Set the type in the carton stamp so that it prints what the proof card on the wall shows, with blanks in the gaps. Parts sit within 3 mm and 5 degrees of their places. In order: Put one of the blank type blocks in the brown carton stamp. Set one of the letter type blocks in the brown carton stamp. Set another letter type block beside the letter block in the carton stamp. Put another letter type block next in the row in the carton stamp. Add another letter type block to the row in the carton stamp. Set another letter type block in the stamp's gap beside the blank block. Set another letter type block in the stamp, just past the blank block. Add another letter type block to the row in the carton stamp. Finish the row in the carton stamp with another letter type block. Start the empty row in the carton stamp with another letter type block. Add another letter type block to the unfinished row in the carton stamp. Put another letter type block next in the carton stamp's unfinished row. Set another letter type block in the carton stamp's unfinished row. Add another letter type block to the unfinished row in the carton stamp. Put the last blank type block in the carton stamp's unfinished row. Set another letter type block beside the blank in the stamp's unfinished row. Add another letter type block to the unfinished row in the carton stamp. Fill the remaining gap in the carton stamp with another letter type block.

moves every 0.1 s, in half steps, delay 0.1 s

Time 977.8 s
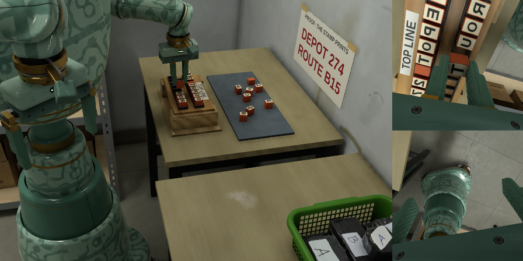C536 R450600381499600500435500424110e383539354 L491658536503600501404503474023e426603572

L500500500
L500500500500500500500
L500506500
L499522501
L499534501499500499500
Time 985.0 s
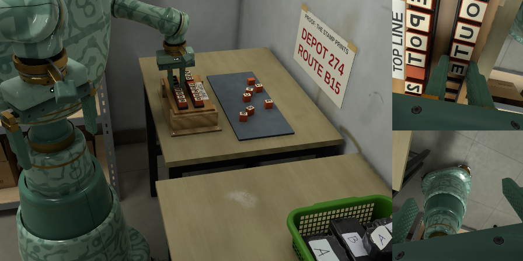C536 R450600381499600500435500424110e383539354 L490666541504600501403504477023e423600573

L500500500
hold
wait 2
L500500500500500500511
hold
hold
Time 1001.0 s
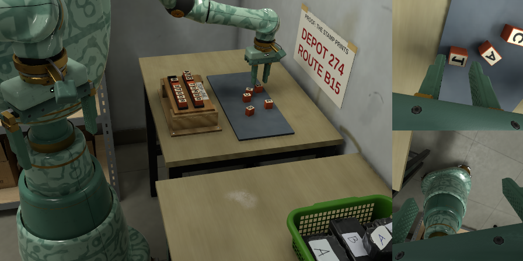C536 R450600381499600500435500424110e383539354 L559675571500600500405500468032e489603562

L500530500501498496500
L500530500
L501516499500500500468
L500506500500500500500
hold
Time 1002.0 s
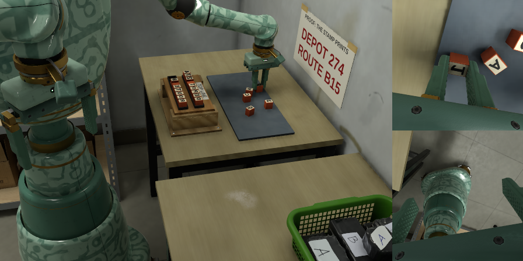C536 R450600381499600500435499424110e383539354 L560678571502600501405502467023e489603561

L463420492500502500500
L429420488499504501500e418512540
L399428481499504501500
L375450478499504501500
L364472475499504501500
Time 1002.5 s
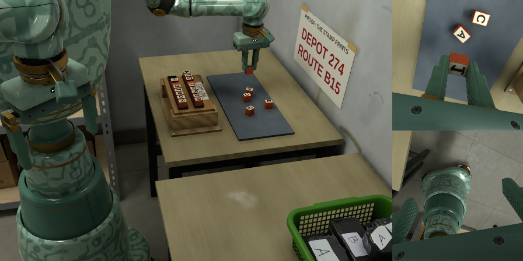C536 R450600381499600500435499424110e383539354 L546659568503600501405503470023e472605571

L359488474499504501500e370502512
L362496474499504501500e370500498
L362500474499506501500e368494488
L363500472e366486478
L375502475499504501500e376480468
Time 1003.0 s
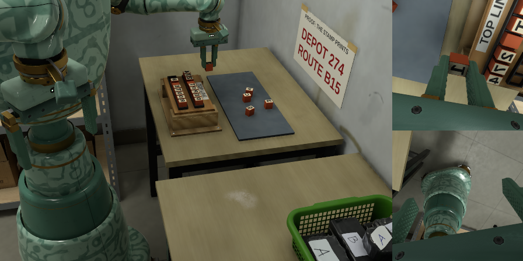C536 R450600381499600500435499424110e383539354 L511656562503600501404504474023e437605574

L392506477499504501500e391478460
L422510484499504501500
L447510489500504500500
L474506495
L490502499
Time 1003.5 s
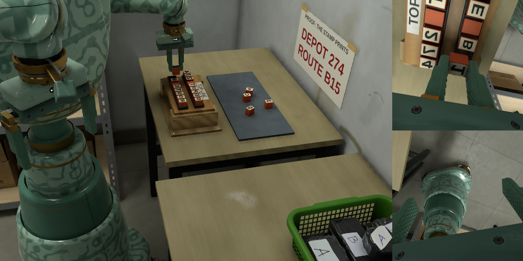C536 R450600381499600500435500424110e383539354 L487657557503600501403503477023e413600565

L499500501499500501500
L500500500
hold
L500502500
L500516500
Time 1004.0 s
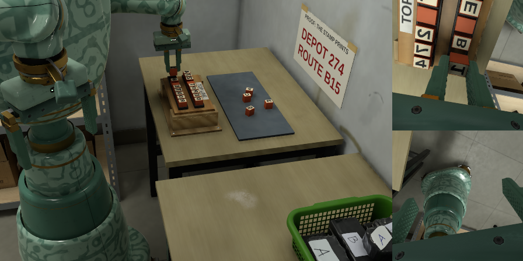C536 R450600381499600500435500424110e383539354 L486658557503600500403503478023e412600565

L500532500501500499500
L499534499
L497528500
L499518501
L499514501
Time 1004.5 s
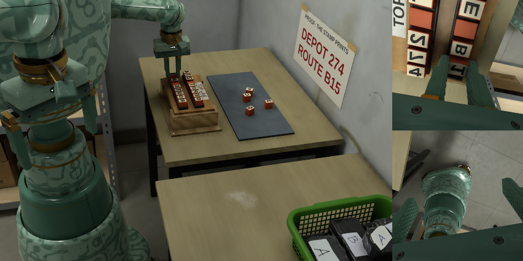C536 R450600381499600500435500424110e383539354 L486664557504600501403504478023e411602562

hold
hold
hold
L499500499500500500511
Le501506493
hold
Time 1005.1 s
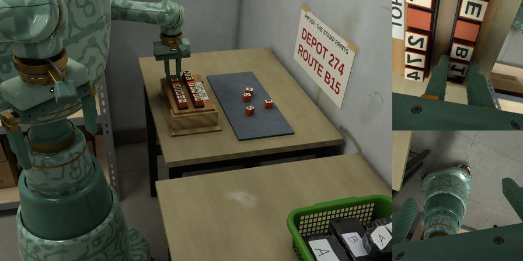C536 R450600381499600500435500424110e383539354 L486666557503600501403504478031e411602562

hold
L499488501
L500466503
L506460500500488500500
L514474497499466501500
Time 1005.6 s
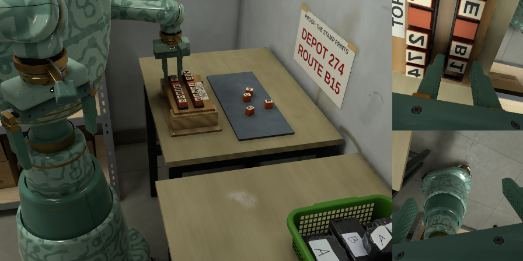C536 R450600381499600500435500424110e383539354 L485663557503600501403504478034e411602562

L529492489499438501500e531534477
L548498482499412501500e549554461
L560500477499398501500e564560453
L569500474497392500500e575560447
L571500474497390500500e581556441
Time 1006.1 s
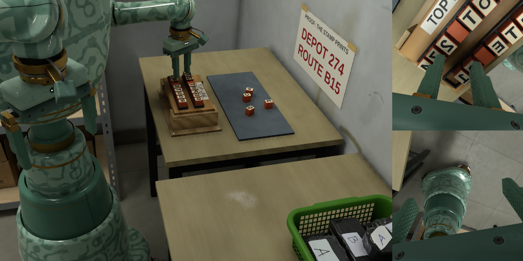C536 R450600381499600500435500424110e383539354 L494660554502600501432502426034e420611556

L574500474499388501500e585552431
L574500474499390501500e586542424
L573500473499390501500e587534417
L571500474500390500500e587524411
L571498474500390500500e588514410
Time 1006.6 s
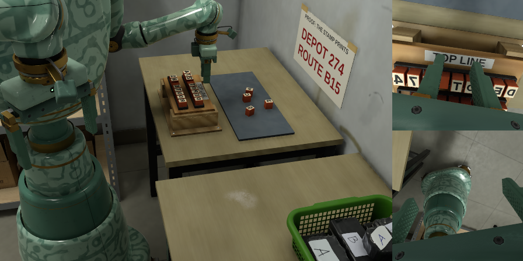C536 R450600381499600500435500424110e383539354 L514660547501600500525500403034e443623538

L571498474500392500500e588502416
L574498474500390500500e586494424
L574512474500390500500e576488443
L573536475500390500500e563486466
L569552477501390501500e555484477
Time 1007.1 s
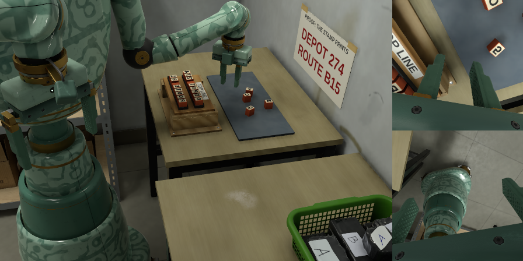C536 R450600381499600500435500424110e383539354 L532661540500600500595500468034e465623517

L562554481503390500500e549484480
L548548485501400499500e539484482
L534538491503420497500
L520524497503448497500
L508512500501476499500
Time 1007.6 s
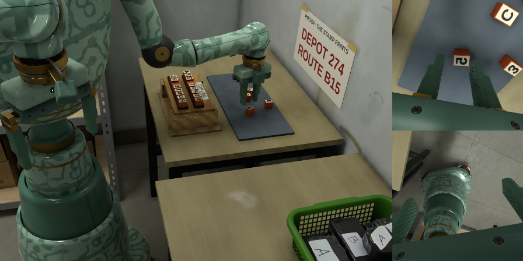C536 R450600381499600500435500424110e383539354 L547673535499600499583501555034e478619511

hold
hold
hold
L499520501500500500500
L499536501499498501500
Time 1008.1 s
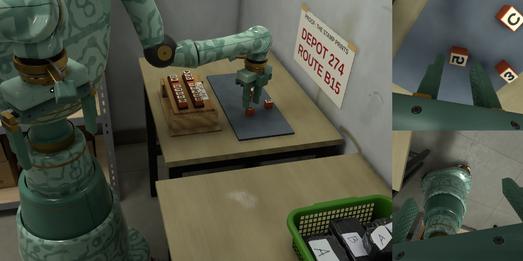C536 R450600381499600500435500424110e383539354 L548675535500600500577500564034e479619511

L499532501
L499518501500498500466
hold
hold
hold
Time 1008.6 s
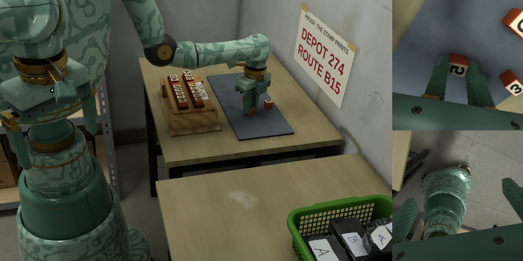C536 R450600381499600500435500424110e383539354 L548681535499600500576501565023e479619513

L500496500
L500476500
L499450501500504500500
L492430506500522500500e498498482
L480420509500546500500e493502487
L462420517500576500500e481506493
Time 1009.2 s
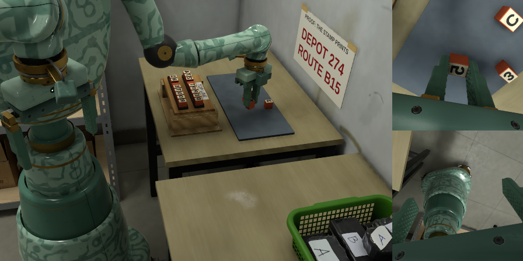C536 R450600381499600500435500424110e383539354 L547672535500600500580501560023e479619510

L445428523500598500500e469510501
L431448529499608501500e455516515
L424468533499612501500
L424486533500612500500
L423496535500612500500e422520556
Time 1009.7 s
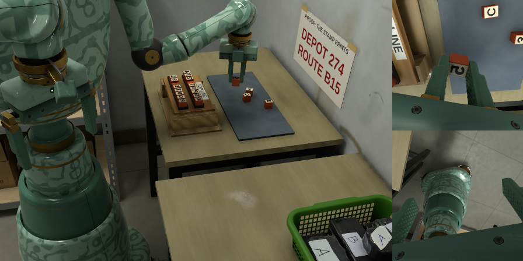C536 R450600381499600500435500424110e383539354 L533656541500600500598500481023e469622512

L423502535500612500500e416516571
L423502535500612500500e410506580
L423502535500612500500e406494587
L422500533500610500500
L423500532500610500500
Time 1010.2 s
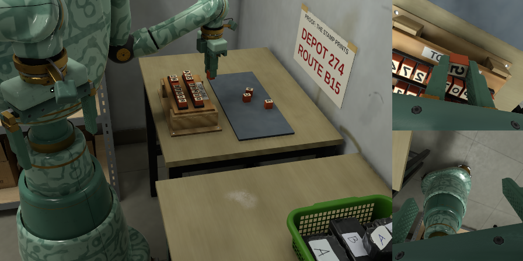C536 R450600381499600500435500424110e383539354 L514656550501600501536500407023e446624530

L424500533500610500500e406464576
L424500533500610500500e411458562
L426500532501610499500e412454549
L433504530501610499500e420452537
L441508527503608500500e433452530
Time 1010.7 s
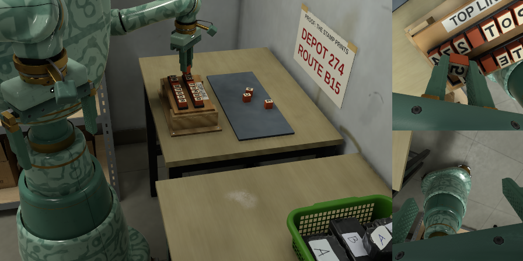C536 R450600381499600500435500424110e383539354 L494656558502600500442502419023e422615549

L457508520503590500500e451460522
L472508512501568499500e466472515
L486504506500538500500
L494502503500514500500
hold
